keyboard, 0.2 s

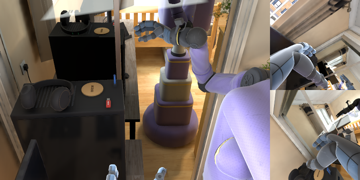R 22 416 881, -95 25 -17, -20 -9 98, 45, tips 17 11 106, 26 72 107, 7 72 107. L 8 467 328, 8 -13 99, 99 -13 -9, 83, tips 17 11 104, 26 -92 107, 7 -92 107. Camera 2008, 0 61 80, 100 -1 0

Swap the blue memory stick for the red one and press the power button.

R> a5 f42 w17 e2 l6 x16 thumb 1 18 -2 index 0 -11 -2 middle 0 -5 -1
